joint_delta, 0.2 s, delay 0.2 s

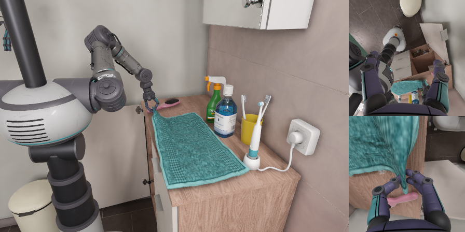R joints 131 -15 -36 115 -126 33 19, 303 -306 886, 3 -18 -98, -15 97 -18, 1, tips 0 -10 94, 8 2 97, -8 3 96. L joints 161 32 56 83 144 109 22, 262 170 1188, 0 0 -100, 94 -34 0, 83, tips 0 50 96, 8 -49 97, -8 -49 97. Torso joints 286. Camera -618 -322 1290, 90 -8 -43, -10 -100 -1

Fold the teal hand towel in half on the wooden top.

R495571388375417621500499t500527478i500473479m500475481
